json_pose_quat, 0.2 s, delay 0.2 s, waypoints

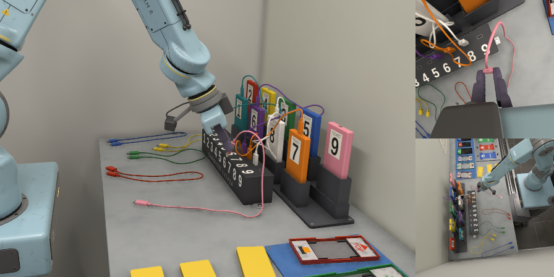R 531 64 931, 46 -10 -88, -23 -97 -1, 14. Base. Camera 254 -732 1212, 27 91 -31, 96 -27 3
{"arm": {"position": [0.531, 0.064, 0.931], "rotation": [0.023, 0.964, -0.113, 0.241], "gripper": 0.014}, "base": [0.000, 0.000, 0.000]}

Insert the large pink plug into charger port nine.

{"arm": {"position": [0.582, 0.060, 0.931], "rotation": [0.011, 0.927, -0.037, 0.372], "gripper": 0.000}}
